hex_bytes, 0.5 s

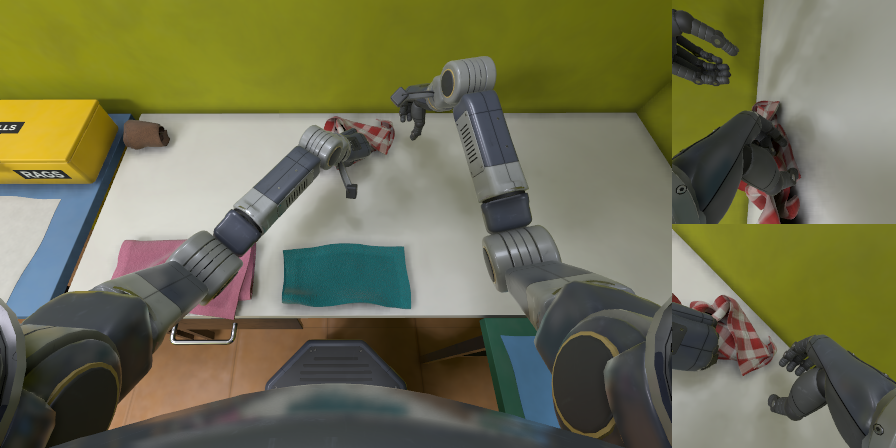R 178 542 554, 0 100 0, -21 0 98, 45, tips 15 17 124, 21 77 125, 4 77 125, -13 77 122, -28 79 109. L 34 645 529, -20 91 37, -86 2 -50, 22, tips 14 -21 124, 15 -72 125, 6 -44 74, -10 -40 66, -22 -39 60. Base. Head 0 62. Camera 1440, 0 88 47, 100 0 0

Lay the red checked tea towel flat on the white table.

800800800800800800890800800800800800800800800800800800800800800800800800800800800800E9E7FE78280C7FC87B802800800800800800800800800800800800800800800
